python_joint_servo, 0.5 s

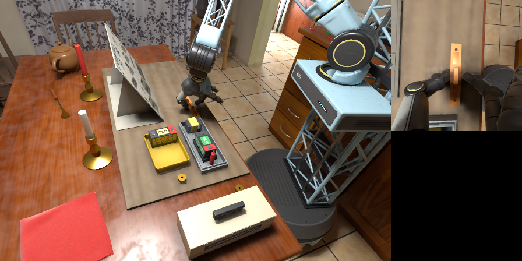R joints 41 53 53 124 -84 61 -127, 598 -82 43, 5 -36 -93, -96 -28 6, 28, tips 0 -27 176, 30 125 157, 0 25 178, -30 125 157. Torso joints 469. Camera 681 741 648, -10 -72 -68, -100 7 7
arm.servo_j([0.713, 0.918, 0.921, 2.166, -1.468, 1.060, -2.211])
arm.gripper.move(0.028)
arm.move_thumb(0.000, -0.027, 0.176)
arm.move_index(0.030, 0.125, 0.157)
arm.move_middle(0.000, 0.025, 0.178)
arm.move_ring(-0.030, 0.125, 0.157)
torso.move(0.469)

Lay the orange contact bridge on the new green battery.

arm.servo_j([0.712, 0.919, 0.918, 2.166, -1.473, 1.058, -2.207])
arm.gripper.move(0.011)
arm.move_thumb(0.000, -0.018, 0.176)
arm.move_middle(0.000, 0.015, 0.178)
arm.move_ring(-0.030, 0.124, 0.157)
